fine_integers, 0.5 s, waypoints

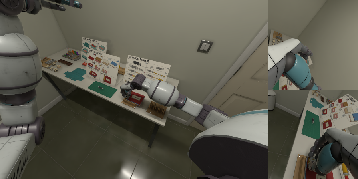R 652 -183 80, -1 0 -100, 91 41 -1, 10, tips 21 43 153, 33 74 155, 8 73 154. L 717 18 692, 47 -83 -30, -86 -51 4, 119, tips 21 14 152, 30 -130 154, 6 -130 154. Base. Head -22 46. Camera 103 -31 749, 64 -26 -72, -38 -93 0
65191,-18264,7983,-16991,-26329,63,1011,2111,4288,15281,3337,7400,15464,833,7279,15369,71653,1792,69153,18688,-10314,13316,11900,2139,1351,15194,2992,-12957,15361,577,-13007,15449,0,0,0,-3864,8032

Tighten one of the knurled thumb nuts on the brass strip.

65291,-18064,7974,-27355,-15487,106,0,2308,4935,15079,3245,6945,15330,833,7077,15269,71670,1824,69162,18696,-10308,13323,11900,2134,1348,15195,2992,-12955,15362,577,-13005,15449,4,-16,1,-3875,8033
